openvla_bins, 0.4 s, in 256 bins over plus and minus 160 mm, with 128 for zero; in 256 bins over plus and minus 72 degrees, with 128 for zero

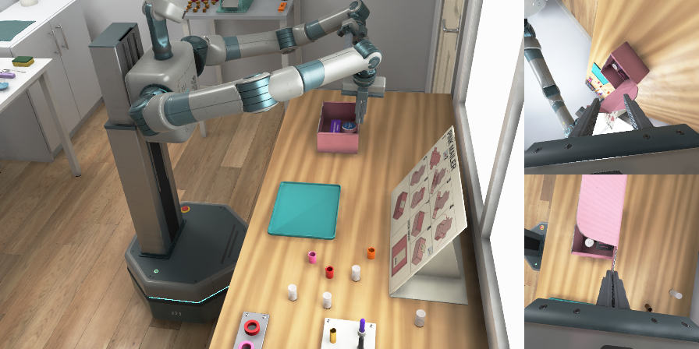R 319 -183 1745, 7 62 78, 98 9 -16, 2. L 335 -418 2002, -18 88 -43, 64 44 63, 56. Base. Camera 1104, -8 -79 -60

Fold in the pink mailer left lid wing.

128 128 128 128 128 128 0 153 121 143 164 184 119 112 128 128 128
